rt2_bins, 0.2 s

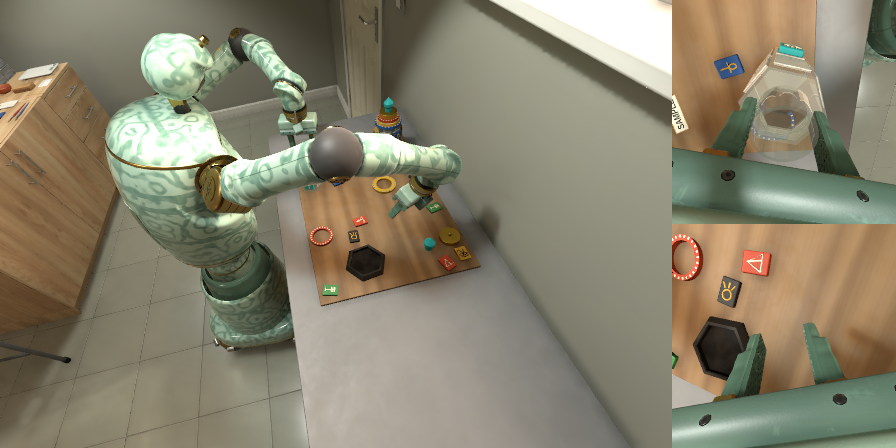R 468 -430 115, -21 36 -91, 98 9 -20, 38. L 386 -76 173, 0 0 -100, -76 65 0, 52. Base. Camera 45 -826 787, 30 55 -78, 80 -59 -11

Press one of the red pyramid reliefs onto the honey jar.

0 135 81 127 92 122 120 167 128 128 122 128 128 128 159 128 128 128
